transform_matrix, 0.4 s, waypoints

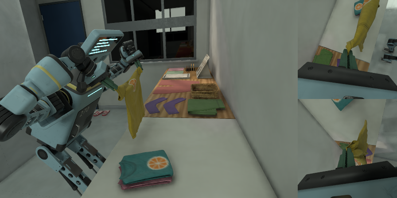R 391 -213 357, 49 49 -72, -86 14 -49, 3. L 391 251 357, 48 -49 -72, -86 -13 -49, 4. Base. Camera 724 -956 556, -22 92 -31, 97 21 -7
right matrix: 0.142 -0.859 0.491 0.391 -0.858 0.141 0.494 -0.213 -0.494 -0.492 -0.717 0.357; gripper: 0.003
left matrix: -0.144 -0.863 0.484 0.391 -0.860 -0.132 -0.492 0.251 0.489 -0.488 -0.723 0.357; gripper: 0.004
base: 0.000 0.000 0.000

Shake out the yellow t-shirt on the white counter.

right matrix: 0.122 -0.899 0.420 0.372 -0.857 0.119 0.502 -0.214 -0.501 -0.421 -0.756 0.319
left matrix: -0.125 -0.901 0.415 0.371 -0.851 -0.117 -0.512 0.252 0.510 -0.417 -0.752 0.319; gripper: 0.001
